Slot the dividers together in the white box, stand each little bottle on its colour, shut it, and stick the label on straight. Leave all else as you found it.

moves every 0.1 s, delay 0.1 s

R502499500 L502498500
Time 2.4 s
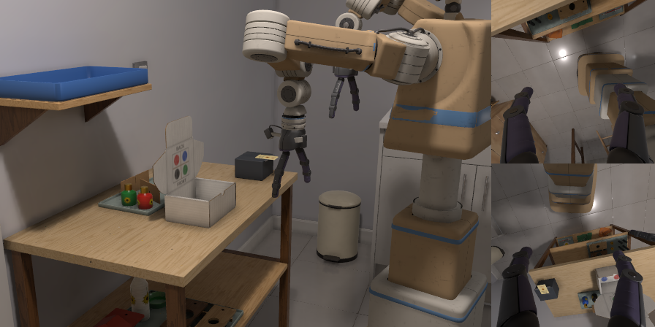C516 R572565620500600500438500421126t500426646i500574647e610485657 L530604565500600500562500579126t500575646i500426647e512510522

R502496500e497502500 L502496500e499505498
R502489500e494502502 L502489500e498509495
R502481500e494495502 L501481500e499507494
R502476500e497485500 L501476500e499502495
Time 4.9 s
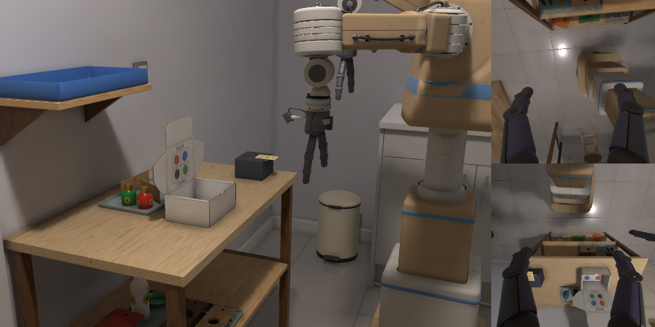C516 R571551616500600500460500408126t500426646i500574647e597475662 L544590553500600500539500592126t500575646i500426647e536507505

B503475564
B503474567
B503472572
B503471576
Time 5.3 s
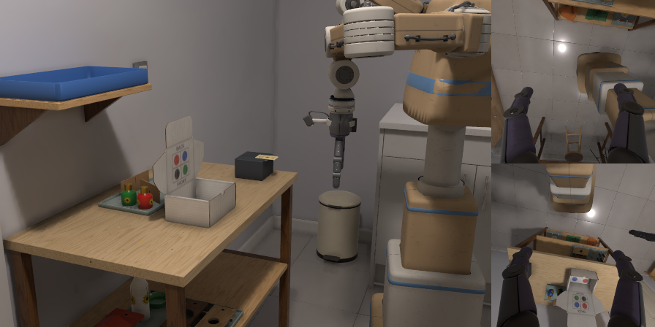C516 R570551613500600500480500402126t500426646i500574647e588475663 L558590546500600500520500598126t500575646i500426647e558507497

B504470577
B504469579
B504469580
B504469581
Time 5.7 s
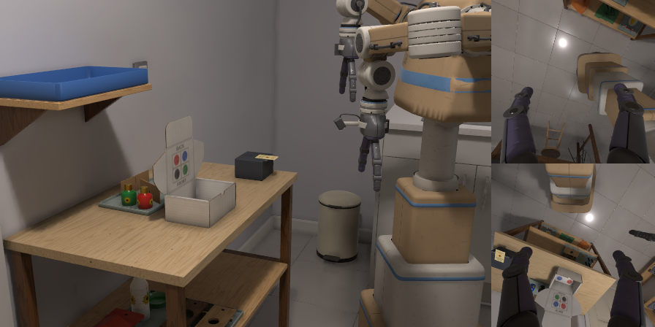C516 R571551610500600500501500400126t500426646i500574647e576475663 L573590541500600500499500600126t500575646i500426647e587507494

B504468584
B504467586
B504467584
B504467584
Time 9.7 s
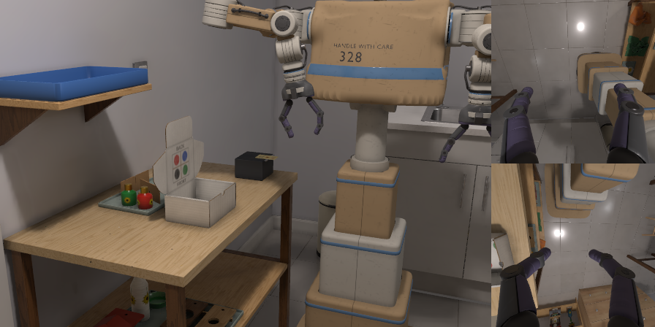C516 R542582619522597497590478463058t500457646i500532647e482497641 L648590574500600500407500537126t500575646i500426647e697507569

R462525525497502498500t500512500i500495500
R462524527496503499500t500512500i500495500
R463523529496503500500t500512500i500496500e480515556
R463523529496502500500t500502500i500495499e486512559
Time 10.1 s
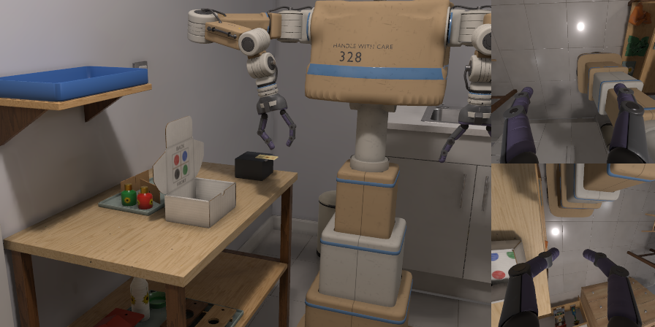C516 R525593630525596491588473462035t500471646i500523647e468508664 L648590574500600500407500537126t500575646i500426647e697507569

R464522528496502500500t500512496i500480493
R463521529496503501500t500504499i500495499
R463519530496503502500t500513496i500486494
R463517531496503504500t500499502i500510503
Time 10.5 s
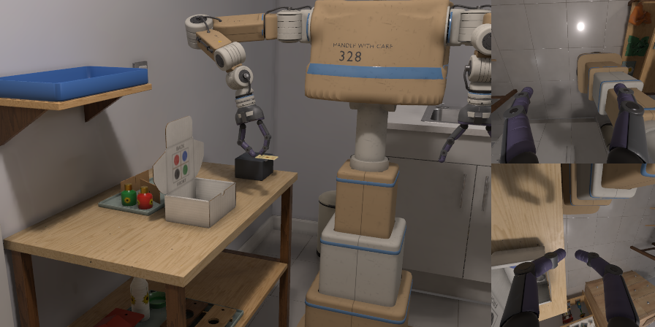C516 R509603643525596484587471460014t500480644i500511644e464512691 L647590574500600500407500537126t500575646i500426647e697507569

R463516531496503504500
R463515529496503504500i500511504
R461514529496503505500
R459511527496502506500e514497530
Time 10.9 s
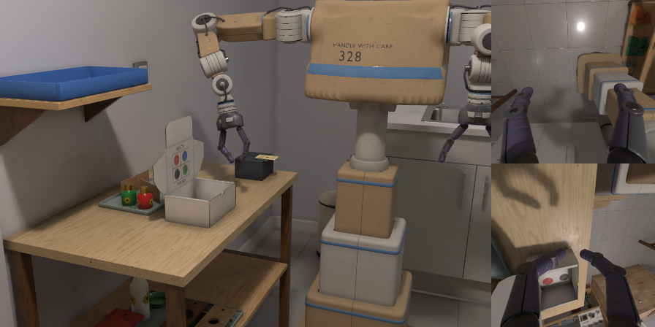C516 R492611656519596478586473457023t500480646i500519646e468512713 L647590574500600500407500537126t500575646i500426647e697507569

R458509525496501506500e512498525
R458508522496501506500e509498517
R456508521496501506500e507498512
R454506516496501506500
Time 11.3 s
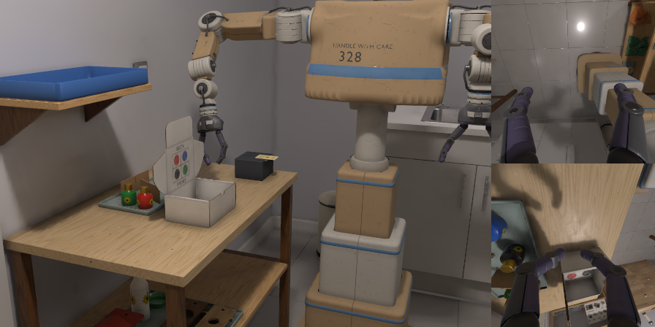C516 R472616666510595472588478457024t500480646i500520646e474510724 L647590574500600500407500537126t500575646i500426647e697507569

R454504512497501507500
R452503508497501508500
R451503504496501508500
R450502502496500508500
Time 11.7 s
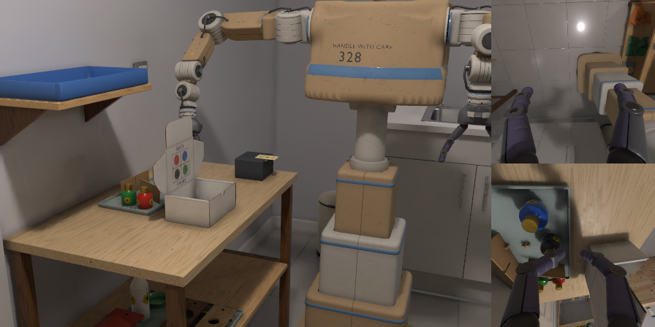C516 R450618671500594467589484457024t500480646i500520646e474510725 L647590574500600500407500537126t500575646i500426647e697507569

R451501501496500508500
R451501499496501509500
R451501497495501509500
R453501496495500509500
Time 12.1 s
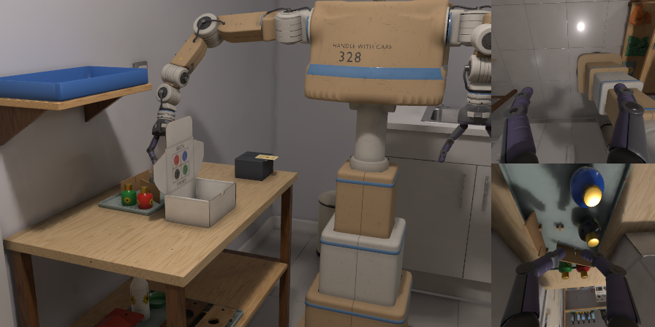C516 R427619671489591461590492458024t500480646i500520646e470512717 L647590574500600500407500537126t500575646i500426647e697507569

R457501496496500509500
R468501496497501507500
R480500497497501504500
R491499499
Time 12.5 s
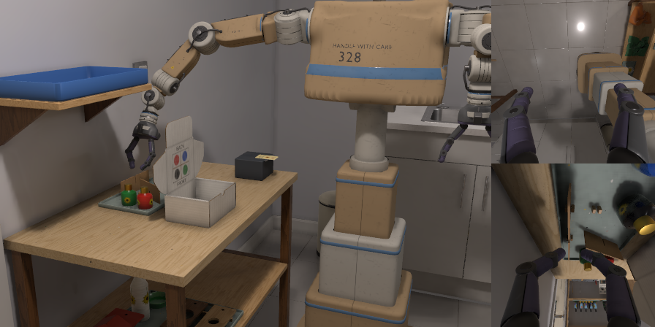C516 R410620669481588456591499459024t500480646i500520646e467518706 L647590574500600500407500537126t500575646i500426647e697507569

hold
R502498501500501501500
hold
R501498500500500501500
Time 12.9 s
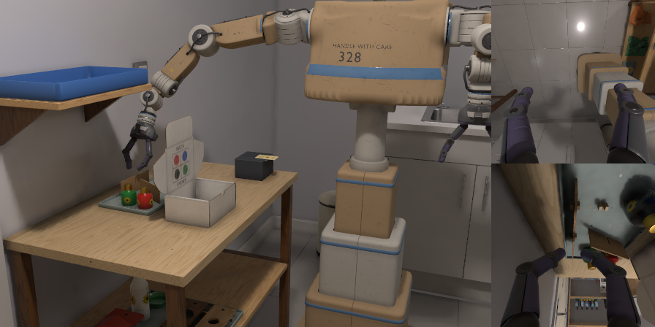C516 R408621669479587455591500458024t500480646i500520646e467520704 L647590574500600500407500537126t500575646i500426647e697507569

R501499500
R501503501
R501508501
R501512501
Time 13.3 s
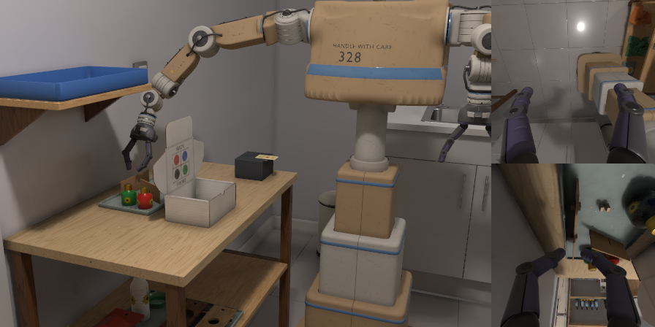C516 R408622669479587455591500458024t500480646i500520646e467521704 L647590574500600500407500537126t500575646i500426647e697507569

R501515501
R502516500
R502514500
R502510500
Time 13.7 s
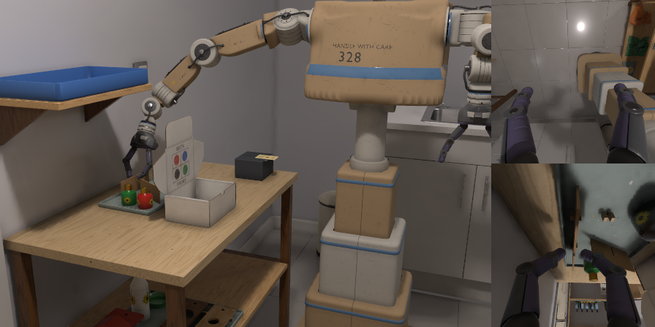C516 R408629669479587455591500458024t500480646i500520646e468530700 L647590574500600500407500537126t500575646i500426647e697507569

R502507501
hold
hold
hold
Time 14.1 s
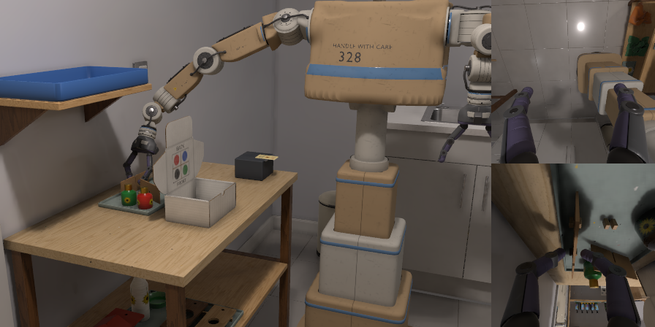C516 R408633669479587455591500458024t500480646i500520646e470537699 L647590574500600500407500537126t500575646i500426647e697507569

Rt500505500i500495500
hold
Rt500505500i500495500
Rt500505500i500495500
Rt500505500i500495500
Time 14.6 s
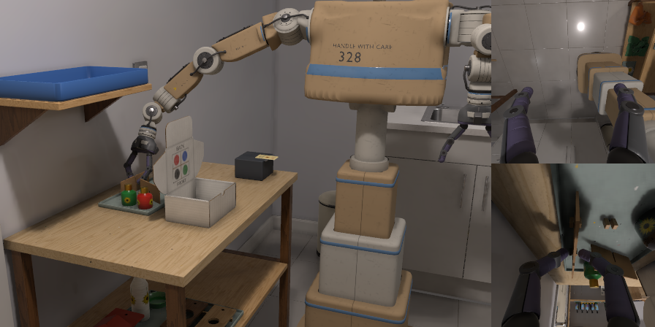C516 R408633669479587455591500458014t500485646i500515647e470537699 L647590574500600500407500537126t500575646i500426647e697507569

Rt500505500i500495500
Rt500505500i500495500
Rt500505500i500495500
Rt500505500i500495500
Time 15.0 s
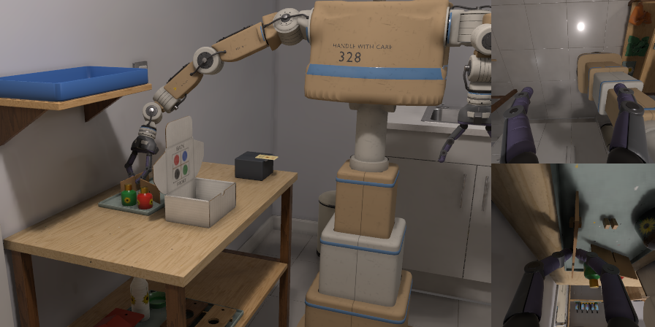C516 R408633669479587455591500458002t500491646i500510647e470537699 L647590574500600500407500537126t500575646i500426647e697507569

Rt500503498i500494497
Rt500509495i500485492
Rt500515491i500477486
R501494500t500516491i500476486
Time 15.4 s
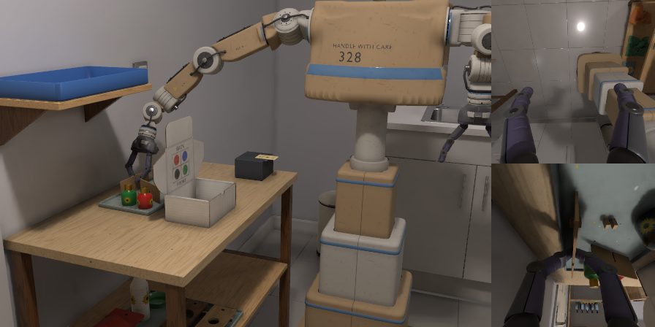C516 R408632669479587455591500458000t500493646i500508646e470537699 L647590574500600500407500537126t500575646i500426647e697507569

R501487500
R501482501i500477487
R501481501
R502485501
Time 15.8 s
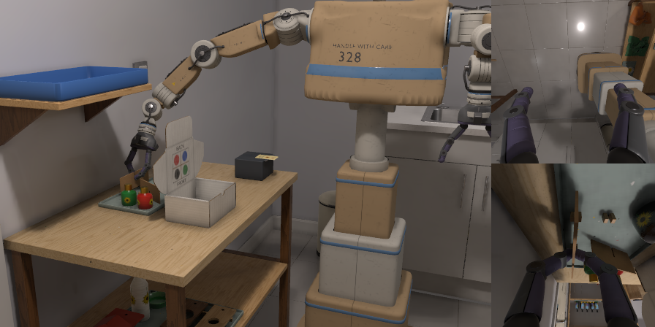C516 R408629669479587455591500458000t500494645i500507646e468530700 L647590574500600500407500537126t500575646i500426647e697507569

R502492501
hold
hold
hold
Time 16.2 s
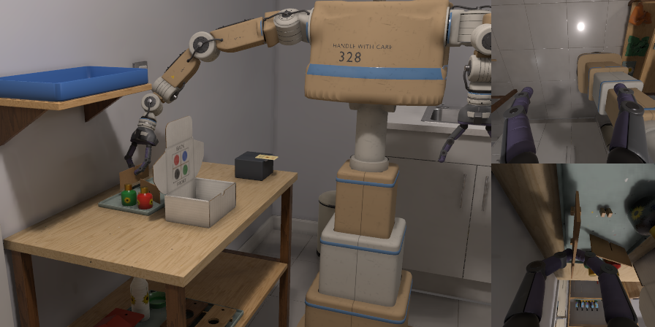C516 R408625669479587455591500458000t500494645i500507646e467525702 L647590574500600500407500537126t500575646i500426647e697507569

hold
hold
R503496500
hold
hold
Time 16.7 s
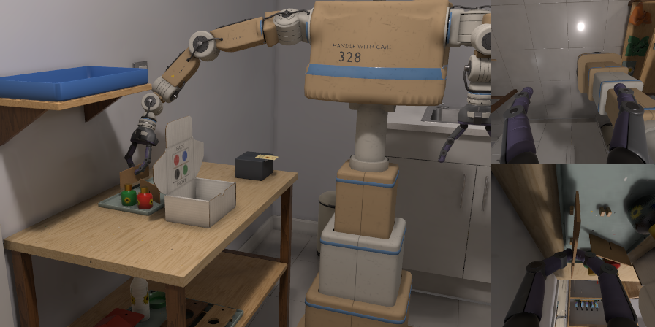C516 R409625668479587455591500458000t500494645i500507646e467525702 L647590574500600500407500537126t500575646i500426647e697507569

hold
R505493506498500499500
R510488512496500499500
R517481520495500499500
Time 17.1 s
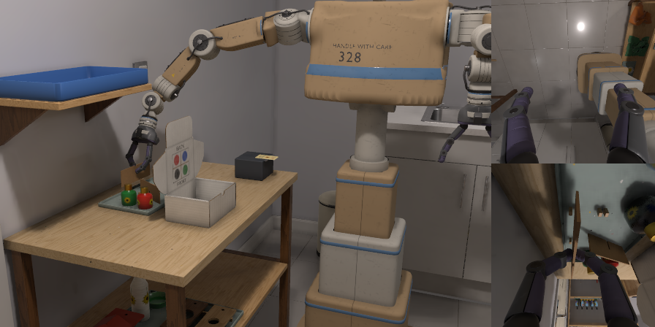C516 R410623670480586454591499458000t500494645i500507646e467523703 L647590574500600500407500537126t500575646i500426647e697507569

R525476525495500498500
R534475525496499497500
R540477521498497497500
R544482517500496497500e513472524
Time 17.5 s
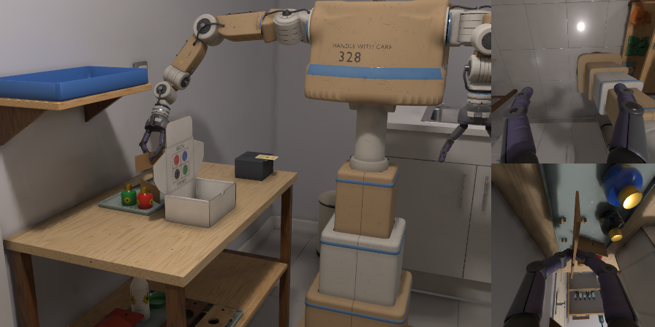C516 R421614680482584448591494459000t500494645i500507646e470512718 L647590575500600500407500537126t500575646i500426647e697507569

R548486514501496496500
R549490510502496496500
R549493508502497496500
R552495507502497496500
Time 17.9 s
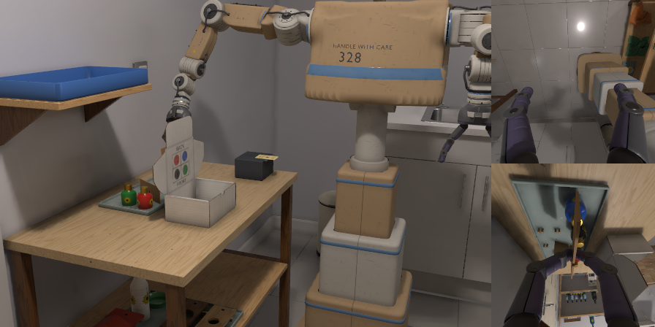C516 R442609685488586449592491463000t500494645i500507646e476500728 L647590574500600500407500537126t500575646i500426647e697508569

R552496504503497496500
R552496501504497496500
R550496497504496496500
R547496490503496497500e503496502
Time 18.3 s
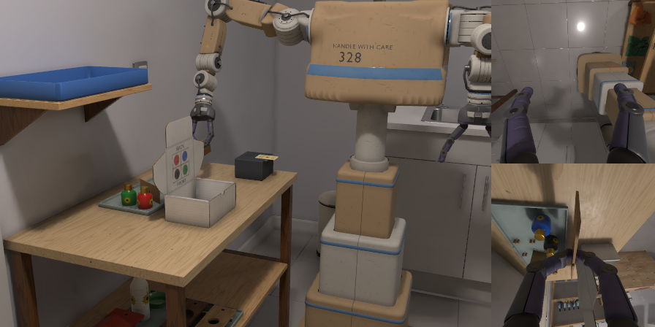C516 R465608686495589454593488466000t500494645i500507646e480492731 L647590574500600500407500537126t500575646i500426647e697508569

R542497482502497497500e500500501
R535496472
R526496463
R517497456
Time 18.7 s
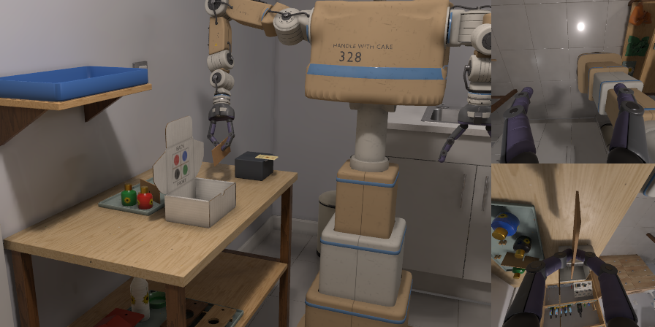C516 R480607678499590456594486469000t500494645i500507646e480492731 L647590574500600500407500537126t500575646i500426647e697507569

R512497452499500501500
R505497452498501502500
R501498451498501503500
R495500451499502504500
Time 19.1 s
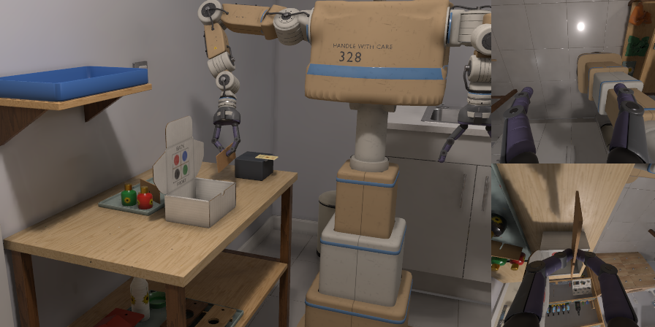C516 R485606654497589454594487469000t500494645i500507646e474500724 L647590574500600500407500537126t500575646i500426647e697507569

R490501453499502505500
R484502454498502506500
R480504458499503506500
R478506461500503506500
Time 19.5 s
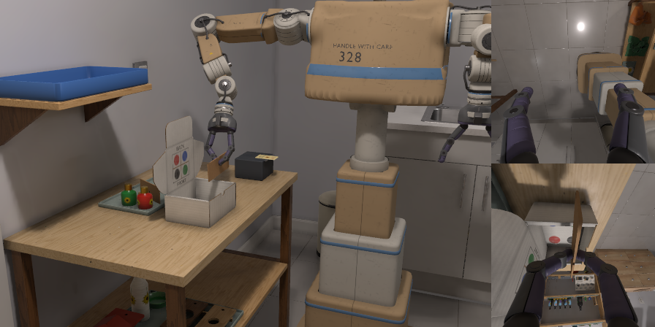C516 R479608633489588453594493466000t500494645i500507646e468512711 L647590574500600500407500537126t500575646i500426647e697507569

R478506465500502505500
R482505475500502503500
R488503485
R494500494500501501500
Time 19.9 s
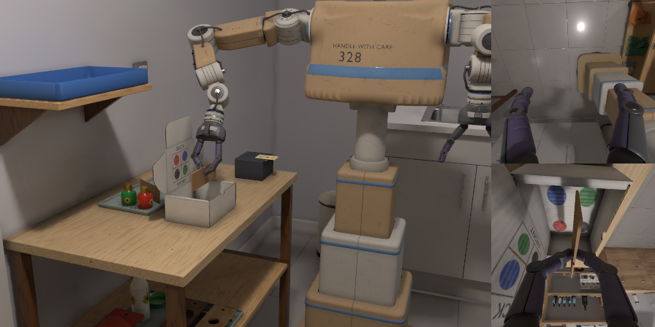C516 R469611620483587454593498463000t500494645i500507646e466521700 L647590574500600500407500537126t500575646i500426647e697507569

hold
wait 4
R501499501
hold
R501499501
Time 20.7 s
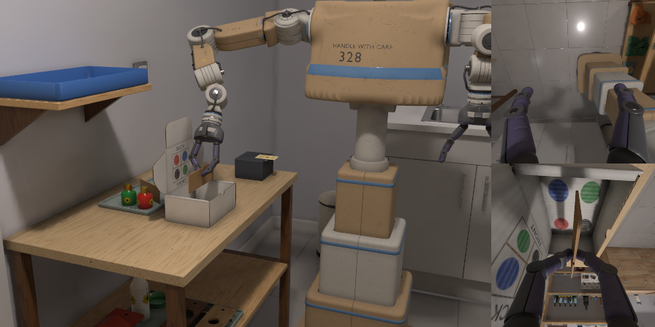C516 R468611619482587454593499462000t500494645i500507646e466522698 L647590574500600500407500537126t500575646i500426647e697507569

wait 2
R500503501
R500508501499499499500
R500515501
R500521501500499499500e501509491
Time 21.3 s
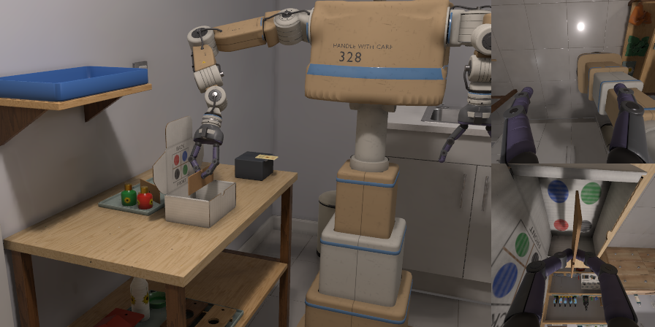C516 R468613619483587453593498463000t500494645i500507646e466522698 L647590574500600500407500537126t500575646i500426647e697507569

R501525502e501510490
R501524501
R501524501
R501522501
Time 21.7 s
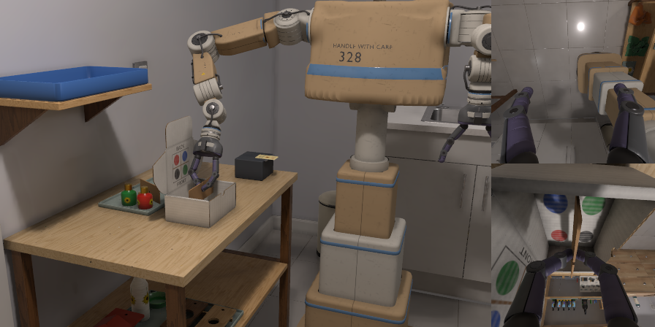C516 R468624619485587453593497464000t500494645i500507646e467527695 L647590574500600500407500537126t500575646i500426647e697507569

R501516501
R501510501
R501505501
R501502501t500511495i500482491
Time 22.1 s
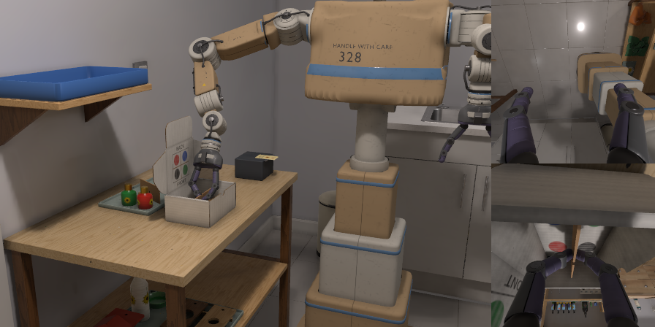C516 R468632619485587453593497464000t500494645i500507646e468532692 L647590574500600500407500537126t500575646i500426647e697507569

R501500501t500504498i500494497
Rt500499500i500501500
Rt500497500i500503500
Rt500496500i500503500
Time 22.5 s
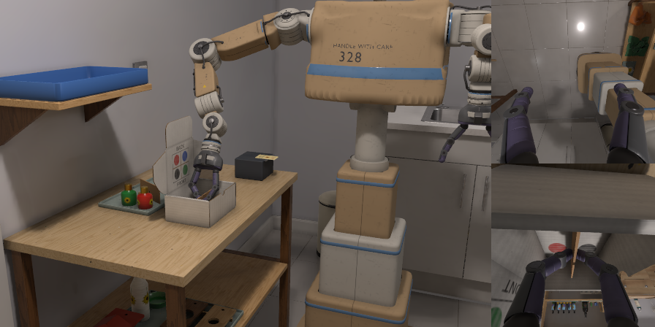C516 R468633619484587453593497464000t500493645i500508646e468532692 L647590574500600500407500537126t500575646i500426647e697507569

hold
Rt500498500i500502500
Rt500498500
Ri500502500
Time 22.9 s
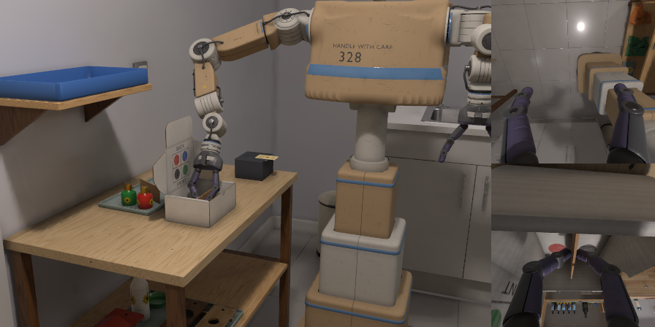C516 R468633619484587453593497464006t500489645i500511646e468532692 L647590574500600500407500537126t500575646i500426647e697507569

Rt500498501
hold
hold
hold
